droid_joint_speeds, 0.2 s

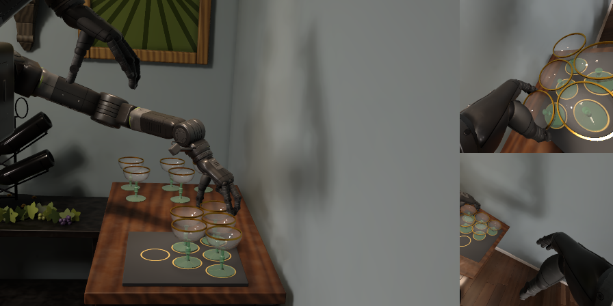R joints 119 68 -71 117 -88 101 -131, 374 -292 501, 0 0 -100, 100 0 0, 96, tips 15 -12 123, 21 106 124, 4 106 125, -13 107 122, -28 104 102. L joints 65 28 -70 70 59 -52 11, 619 120 110, 1 1 -100, -86 50 0, 92, tips 14 5 124, 24 -102 125, 6 -102 125, -10 -42 56, -22 -41 51. Torso joints 330. Camera 559 -1388 641, 6 97 -24, 100 -4 6

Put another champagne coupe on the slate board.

[0.00, 0.00, 0.00, 0.01, 0.00, 0.00, 0.00, 0.00, 0.000, 0.000, 0.000, 0.000, 0.000, 0.000, 0.000, 0.000, 0.000, 0.000, 0.000, 0.000, 0.000, 0.000, 0.000, 0.11, 0.16, 0.08, 0.21, 0.12, -0.22, -0.01, 0.00, 0.005, 0.012, -0.005, 0.000, -0.011, 0.000, 0.000, -0.005, 0.000, 0.000, 0.006, 0.026, 0.001, 0.007, 0.023, 0.000]
